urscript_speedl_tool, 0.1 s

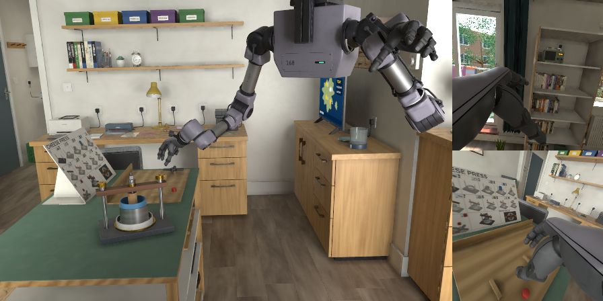R -291 446 1651, -43 90 -4, -47 -19 86, 50, tips 15 14 124, 23 79 126, 5 79 125, -11 40 66, -27 38 59. L 355 9 839, -60 59 -54, -35 42 84, 96, tips 15 12 123, 26 -105 124, 5 -106 125, -16 -106 122, -40 -102 103. Base. Camera 607, -1 24 97, 100 2 0

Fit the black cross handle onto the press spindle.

speedl(in_tool([-0.143, 0.187, 0.044, 0.05, -0.06, -0.18]), a=5) # right
rq_move(122) # right
set_thumb([0.000, 0.000, 0.000]) # right
set_index([0.000, 0.000, 0.000]) # right
set_middle([0.000, 0.000, 0.000]) # right
set_ring([0.000, 0.000, 0.000]) # right
set_little([0.000, 0.000, 0.000]) # right
speedl(in_tool([0.000, 0.000, 0.000, 0.00, 0.00, 0.00]), a=5) # left
rq_move(0) # left
set_thumb([0.000, 0.000, 0.000]) # left
set_index([0.000, 0.000, 0.000]) # left
set_middle([0.000, 0.000, 0.000]) # left
set_ring([0.000, 0.000, 0.000]) # left
set_little([0.000, 0.000, 0.000]) # left
set_base([0.000, 0.000, 0.00])
